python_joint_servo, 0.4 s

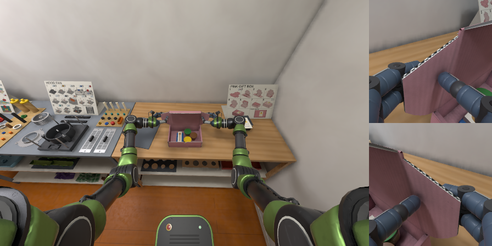R joints 12 29 66 78 -94 15, 751 -150 180, 74 61 -28, 64 -77 0, 22, tips 0 -20 145, 12 19 146, -12 19 147. L joints 12 30 64 78 -94 14, 753 143 180, 73 -63 -28, -65 -76 0, 18, tips 0 17 146, 12 -18 147, -12 -17 147. Torso joints 637. Base. Head 0 48. Camera 114 0 821, 67 0 -75, 0 -100 0
right.servo_j([0.217, 0.512, 1.149, 1.361, -1.645, 0.255])
right.gripper.move(0.022)
right.move_thumb(0.000, -0.020, 0.145)
right.move_index(0.012, 0.019, 0.146)
right.move_middle(-0.012, 0.019, 0.147)
left.servo_j([0.206, 0.526, 1.125, 1.363, -1.649, 0.243])
left.gripper.move(0.018)
left.move_thumb(0.000, 0.017, 0.146)
left.move_index(0.012, -0.018, 0.147)
left.move_middle(-0.012, -0.017, 0.147)
torso.move(0.637)
base.move(0.000, 0.000, 0.000)
head.move(0.001, 0.837)

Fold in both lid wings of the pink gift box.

right.servo_j([0.200, 0.429, 1.278, 1.353, -1.533, 0.331])
right.gripper.move(0.013)
right.move_thumb(0.000, -0.013, 0.145)
right.move_index(0.012, 0.013, 0.146)
left.servo_j([0.189, 0.441, 1.262, 1.350, -1.538, 0.324])
left.gripper.move(0.011)
left.move_thumb(0.000, 0.015, 0.146)
left.move_index(0.012, -0.010, 0.147)
left.move_middle(-0.012, -0.016, 0.147)
head.move(0.003, 0.838)
